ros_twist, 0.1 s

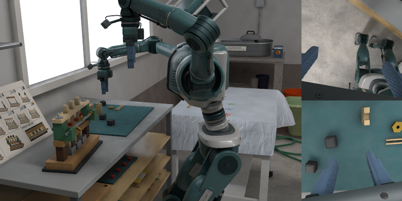R 491 -389 154, -1 0 -100, -13 -99 0, 48. L 299 297 419, 0 0 -100, 0 -100 0, 110. Base. Camera 229 1532 613, 1 -97 -26, -100 0 -2

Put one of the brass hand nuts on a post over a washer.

right_twist: {linear: {x: -0.026, y: -0.219, z: -0.068}, angular: {x: 0.01, y: -0.01, z: -0.39}}
right_gripper: {position: 0.048}
left_twist: {linear: {x: 0.000, y: 0.000, z: 0.000}, angular: {x: 0.00, y: 0.00, z: 0.00}}
left_gripper: {position: 0.110}
cmd_vel: {linear: {x: 0.000, y: 0.000}, angular: {z: 0.00}}
